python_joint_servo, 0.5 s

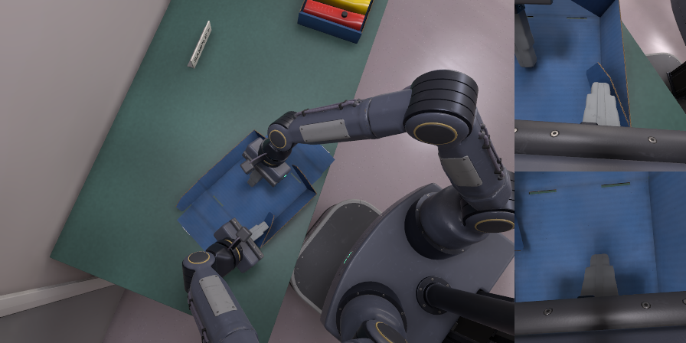R joints -29 52 -12 93 31 34 92, 492 65 17, 5 49 -87, 99 -12 -1, 0. L joints 9 32 -5 108 28 58 47, 396 145 51, -15 -69 -71, -98 21 0, 0. Torso joints 445. Base. Camera 375 175 972, 13 -14 -98, -77 -64 -1
right.servo_j([-0.498, 0.901, -0.210, 1.622, 0.546, 0.589, 1.601])
right.gripper.move(0.000)
left.servo_j([0.162, 0.561, -0.088, 1.892, 0.492, 1.012, 0.814])
left.gripper.move(0.000)
torso.move(0.445)
base.move(0.000, 0.000, 0.000)

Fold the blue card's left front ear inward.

right.servo_j([-0.494, 0.912, -0.208, 1.619, 0.548, 0.579, 1.597])
left.servo_j([0.140, 0.612, -0.106, 1.610, 0.486, 1.181, 0.967])
